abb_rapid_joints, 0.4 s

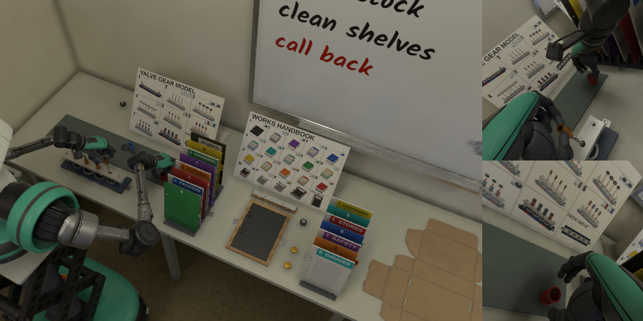R joints 34 39 -48 97 17 -69 59, 538 -202 69, 0 1 -100, 97 -23 0, 47, tips 15 16 125, 24 78 125, 6 78 125, -10 40 66, -21 39 59. L joints 28 25 -47 115 24 -72 30, 435 -14 144, -1 -14 -99, -89 46 -5, 3, tips 18 -33 107, 18 -57 108, 7 -45 63, -10 -42 56, -22 -42 51. Torso joints 297. Base. Camera -273 -937 1576, 54 25 -80, 46 -89 3
T_ROB_R: MoveAbsJ [34.3,39.3,-48.0,96.9,16.9,-69.2,59.3], vmax, fine, tool0;
T_ROB_R: g_MoveTo 46.8;
T_ROB_R: Set_thumb [14.9,16.2,124.6];
T_ROB_R: Set_index [23.7,78.3,125.4];
T_ROB_R: Set_middle [6.3,77.7,125.4];
T_ROB_R: Set_ring [-9.6,40.5,65.7];
T_ROB_R: Set_little [-21.2,39.0,59.4];
T_ROB_L: MoveAbsJ [28.3,25.1,-46.7,115.2,23.8,-72.0,30.4], vmax, fine, tool0;
T_ROB_L: g_MoveTo 2.5;
T_ROB_L: Set_thumb [17.7,-33.4,106.5];
T_ROB_L: Set_index [18.5,-56.6,108.3];
T_ROB_L: Set_middle [6.7,-45.2,62.9];
T_ROB_L: Set_ring [-10.0,-41.9,56.2];
T_ROB_L: Set_little [-21.7,-41.7,50.7];
Set_torso [297.4];
Set_base [0.0,0.0,0.0];

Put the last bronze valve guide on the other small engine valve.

T_ROB_R: g_MoveTo 46.0;
T_ROB_R: Set_thumb [14.8,16.3,124.5];
T_ROB_R: Set_index [23.6,77.6,124.6];
T_ROB_R: Set_ring [-9.6,40.5,65.8];
T_ROB_R: Set_little [-21.0,39.0,59.4];
T_ROB_L: MoveAbsJ [27.8,25.3,-46.6,114.7,24.4,-70.5,29.9], vmax, fine, tool0;
T_ROB_L: g_MoveTo 0.0;
T_ROB_L: Set_thumb [18.3,-37.3,104.6];
T_ROB_L: Set_index [19.5,-51.3,105.9];
T_ROB_L: Set_middle [6.8,-44.6,62.7];
T_ROB_L: Set_ring [-10.5,-41.5,56.8];
T_ROB_L: Set_little [-21.4,-41.7,50.7];
Set_base [0.1,0.1,0.0];
